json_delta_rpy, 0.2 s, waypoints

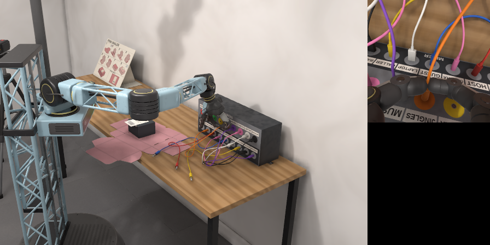R 825 126 128, 35 11 -93, -65 75 -16, 0, tips 0 -14 157, 30 118 163, 0 8 159, -30 118 163. Base. Camera 612 -1929 1112, 1 91 -42, 100 -1 0

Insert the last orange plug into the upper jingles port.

{"arm": {"position": {"x": 6.5, "y": 8.4, "z": 0.0}, "rotation": {"roll": -0.1, "pitch": 0.2, "yaw": -0.1}, "thumb": {"thumb_x": 0.0, "thumb_y": 18.0, "thumb_z": -11.4}, "index": {"index_x": 0.0, "index_y": -13.1, "index_z": 8.7}, "middle": {"middle_x": 0.0, "middle_y": -28.8, "middle_z": -21.4}, "ring": {"ring_x": 0.0, "ring_y": -13.2, "ring_z": 8.8}}, "base": {"forward": 0.1, "left": 0.0, "turn_left": 0.0}}
